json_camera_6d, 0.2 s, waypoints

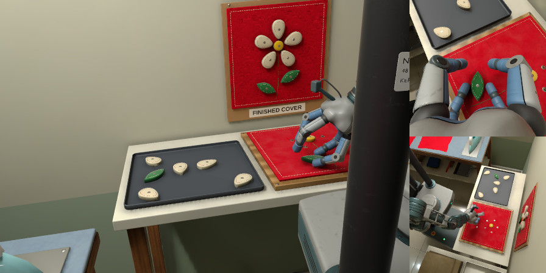R 268 32 838, -51 69 52, 80 17 58, 64, tips 0 -43 157, 43 0 157, 0 40 157, -40 0 157. Camera 409, -8 -92 -38
{"arm": {"position": [0.268, 0.032, 0.838], "rotation": [-0.309, -0.709, 0.634, 0.800, 0.167, 0.577], "gripper": 0.064, "thumb": [0.000, -0.043, 0.157], "index": [0.043, 0.000, 0.157], "middle": [0.000, 0.040, 0.157], "ring": [-0.040, 0.000, 0.157]}}

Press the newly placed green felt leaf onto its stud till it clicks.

{"arm": {"position": [0.267, 0.025, 0.834], "rotation": [-0.309, -0.708, 0.635, 0.800, 0.168, 0.576], "gripper": 0.072, "thumb": [0.000, -0.043, 0.157], "index": [0.044, 0.000, 0.157], "middle": [0.000, 0.047, 0.157], "ring": [-0.047, 0.000, 0.157]}}
